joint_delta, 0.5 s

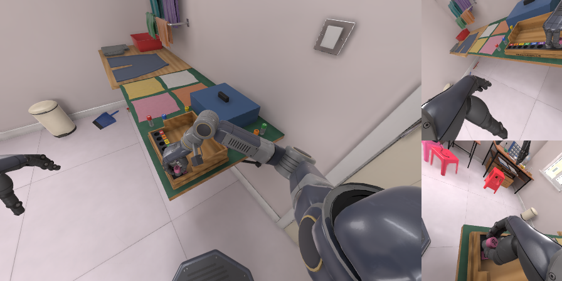R joints 31 60 -71 97 73 -74 -18, 449 -3 62, -1 0 -100, 26 96 0, 18, tips 15 30 124, 24 64 125, 6 63 125, -10 42 60, -22 40 54. L joints 83 74 -57 111 83 -89 4, 420 339 193, 0 -1 -100, -96 29 0, 96, tips 15 12 123, 21 -106 124, 4 -106 125, -13 -107 122, -28 -104 102. Torso joints 453. Base. Camera 109 -24 555, 66 -21 -72, -31 -95 0

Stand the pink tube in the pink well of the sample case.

R500500500500500500500506t500496500i500503500m500503500r500499501l500500500
